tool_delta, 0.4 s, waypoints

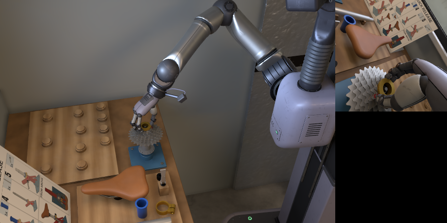R -76 883 948, 0 100 1, -84 0 -55, 33, tips 12 17 104, 20 60 105, 6 65 105, -8 35 48. Base. Camera 1044, 0 65 76, 100 1 0

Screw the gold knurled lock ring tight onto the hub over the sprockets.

R496500502500500595485t504512497i499496499m499490498r500501499 B500500500
